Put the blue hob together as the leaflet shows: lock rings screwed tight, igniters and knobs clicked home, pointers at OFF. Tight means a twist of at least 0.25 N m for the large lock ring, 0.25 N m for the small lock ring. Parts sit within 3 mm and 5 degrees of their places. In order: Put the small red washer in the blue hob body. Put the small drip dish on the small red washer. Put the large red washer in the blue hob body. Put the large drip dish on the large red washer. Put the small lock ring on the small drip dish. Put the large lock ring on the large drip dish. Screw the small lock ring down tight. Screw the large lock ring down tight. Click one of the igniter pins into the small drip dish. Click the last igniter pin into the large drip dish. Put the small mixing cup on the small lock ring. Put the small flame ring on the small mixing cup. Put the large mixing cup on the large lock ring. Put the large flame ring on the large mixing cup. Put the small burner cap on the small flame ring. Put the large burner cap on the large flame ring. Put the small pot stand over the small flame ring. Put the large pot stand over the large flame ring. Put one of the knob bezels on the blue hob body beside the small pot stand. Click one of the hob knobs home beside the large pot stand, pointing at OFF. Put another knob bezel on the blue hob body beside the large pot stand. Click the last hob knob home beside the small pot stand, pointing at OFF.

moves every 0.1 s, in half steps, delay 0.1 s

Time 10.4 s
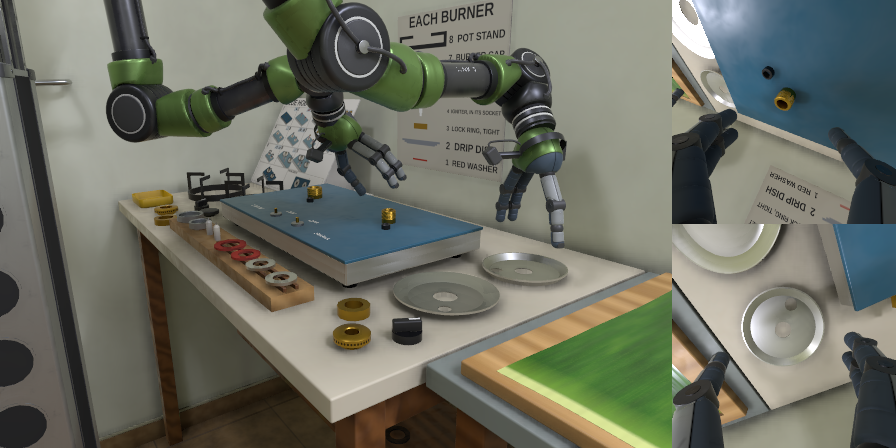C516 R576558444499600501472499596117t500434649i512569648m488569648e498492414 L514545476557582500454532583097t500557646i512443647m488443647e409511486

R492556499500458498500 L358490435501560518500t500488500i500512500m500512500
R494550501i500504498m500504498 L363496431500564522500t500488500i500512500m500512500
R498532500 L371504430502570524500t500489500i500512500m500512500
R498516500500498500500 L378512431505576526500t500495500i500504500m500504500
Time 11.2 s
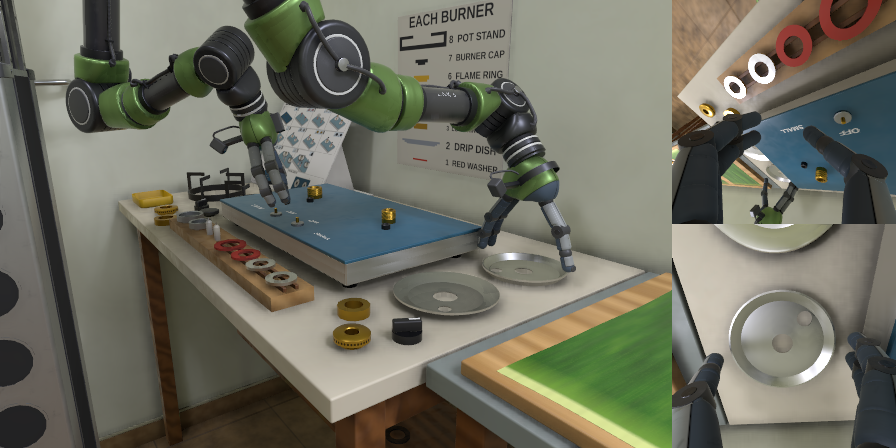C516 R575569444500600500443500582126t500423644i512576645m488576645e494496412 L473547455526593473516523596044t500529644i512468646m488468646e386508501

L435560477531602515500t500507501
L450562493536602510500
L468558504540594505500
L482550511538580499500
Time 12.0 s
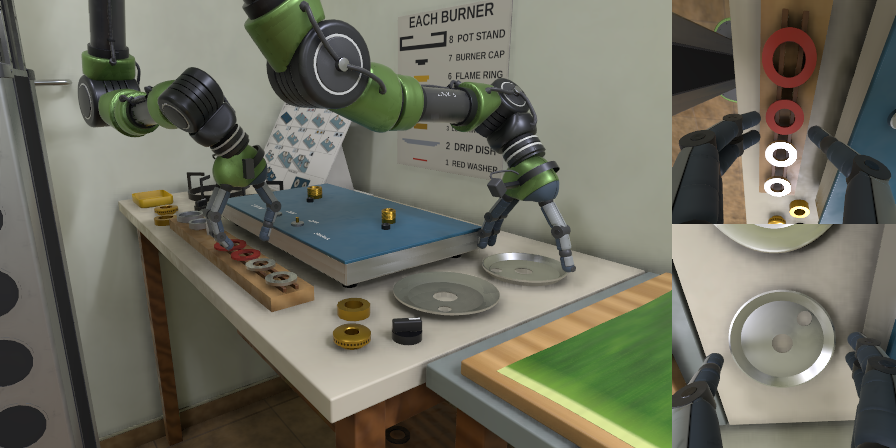C516 R575569444500600500443500582126t500423644i512576645m488576645e494496412 L460562453499600497586502551052t500535645i512466647m488466647e387506509

hold
hold
hold
hold
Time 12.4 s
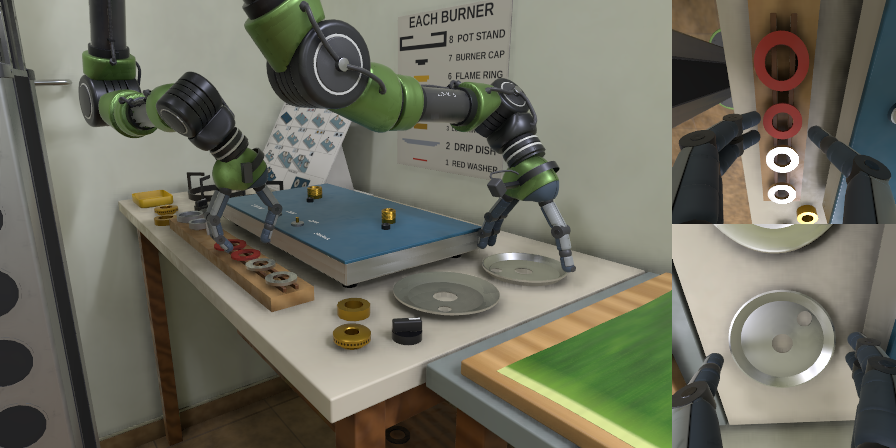C516 R575569444500600500443500582126t500423644i512576645m488576645e494496412 L460563454500600500589500546052t500535645i512466647m488466647e387506510

hold
hold
hold
R498498498 L500500498
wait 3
L498512498
L498524498
L498530498
L498528498t500496500i500505500m500505500
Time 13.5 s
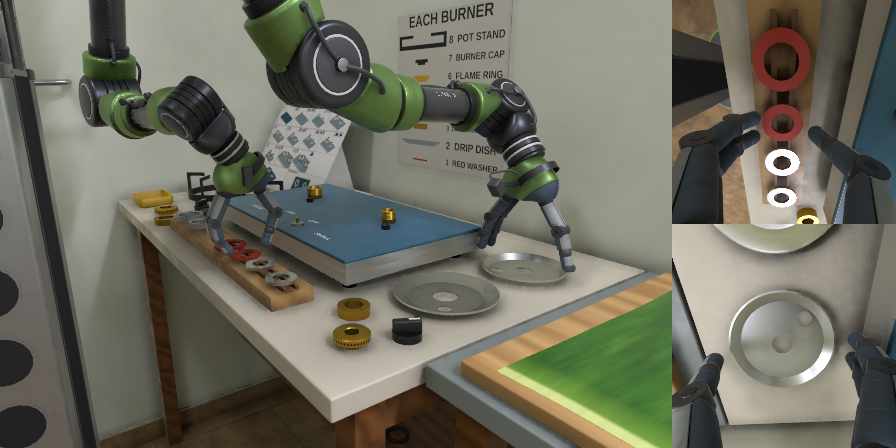C516 R575569444500600500443500582126t500423644i512576645m488576645e494496412 L460565454500600500589500546052t500535645i512466647m488466647e387506510

L498520498t500495500
L498514498t500495500i500505500m500505500
Lt500495500i500506500m500506500
Lt500499500i500502500m500502500
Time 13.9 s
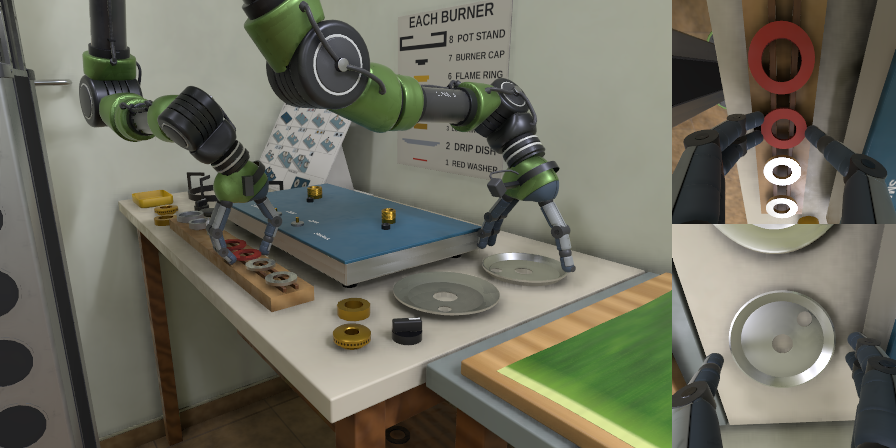C516 R575569444500600500443500582126t500423644i512576645m488576645e494496412 L460568453500600500589500546044t500532645i512470647m488471647e387506510

Lt500495499i500504499m500504499
L500498500t500492498i500506498m500506498
L502482500t500491498i500507498
L506460501
L524434508
L548418516m500506499
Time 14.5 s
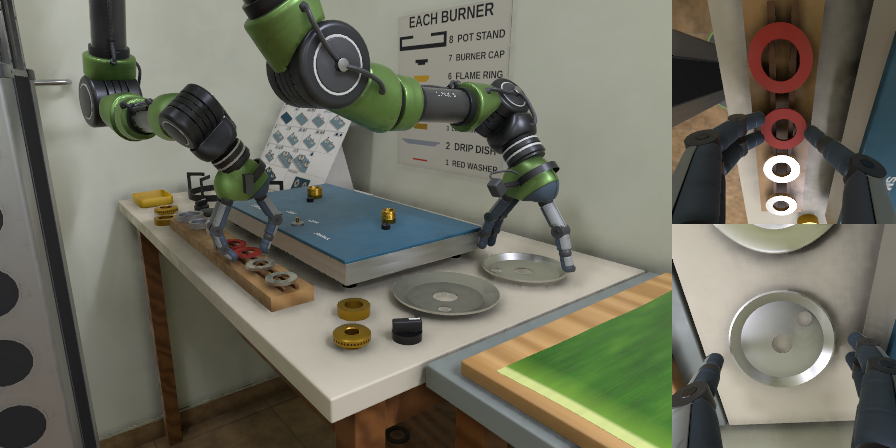C516 R575569444500600500443500582126t500423644i512576645m488576645e494496412 L460567454500600500589500546042t500531645i512471647m488472646e387506509

L582416528502504500500
L614424536502506498500
R500498498 L639440546502508498500
L654458551502510498500
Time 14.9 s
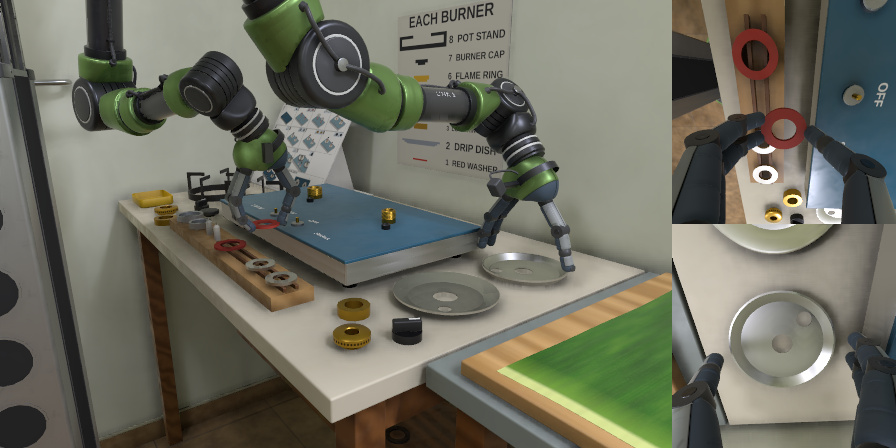C516 R575569444500600500443500582126t500423644i512576645m488576645e494496412 L470554457500600500589501545042t500531645i512471647m488472647e388508502

L660474554502512500500
L663484556502514498500
L661492556500514498500
L654496555500512498500
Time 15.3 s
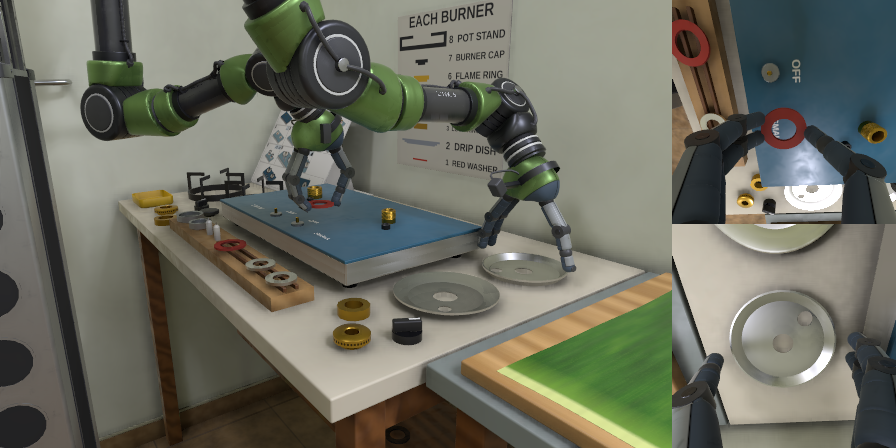C516 R575569444500600500443500582126t500423644i512576645m488576645e494496412 L498549466499600500592501539042t500531645i512471647m488472647e405511487

L637506548
L615516538
L578526526502502498500
L545528514
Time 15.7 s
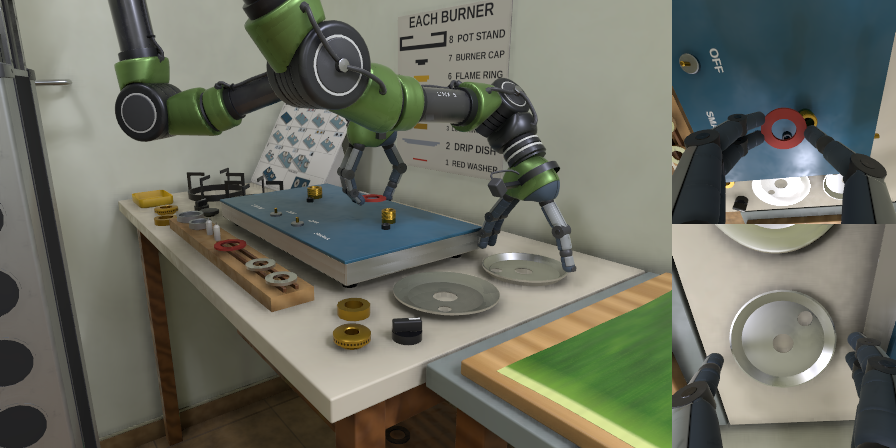C516 R575569444500600500443500582126t500423644i512576645m488576645e494496412 L517550472499600500594501535042t500531645i512471647m488472647e418511484

L520522507
hold
hold
hold
